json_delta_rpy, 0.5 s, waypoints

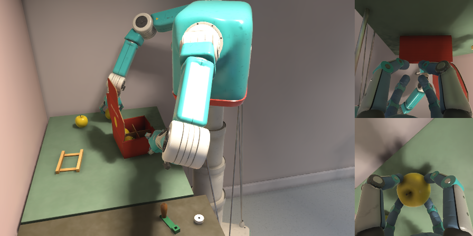R 518 -168 39, 34 -32 -89, -49 75 -45, 51, tips 0 -32 123, 32 0 123, 0 32 123, -33 0 123. L 194 171 105, 45 -72 -52, 39 69 -61, 25, tips 0 20 123, 20 0 123, 0 -19 123, -20 0 123. Base. Camera -93 1146 733, 18 -87 -46, -98 -20 0

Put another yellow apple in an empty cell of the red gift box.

{"right": {"position": {"x": -30.0, "y": 13.9, "z": 45.3}, "rotation": {"roll": -1.4, "pitch": -2.7, "yaw": -4.9}, "grip": 0.29, "thumb": {"thumb_x": 0.0, "thumb_y": 15.7, "thumb_z": -5.5}, "index": {"index_x": -23.5, "index_y": 0.0, "index_z": -8.7}, "middle": {"middle_x": 0.0, "middle_y": -23.3, "middle_z": -8.4}, "ring": {"ring_x": 23.6, "ring_y": 0.0, "ring_z": -8.5}}, "left": {"position": {"x": -0.1, "y": 0.0, "z": 0.0}, "grip": 0.21, "thumb": {"thumb_x": 0.0, "thumb_y": 0.1, "thumb_z": 0.0}, "index": {"index_x": -0.2, "index_y": 0.0, "index_z": 0.2}, "middle": {"middle_x": 0.0, "middle_y": -0.6, "middle_z": 0.2}, "ring": {"ring_x": 0.3, "ring_y": 0.0, "ring_z": 0.2}}}
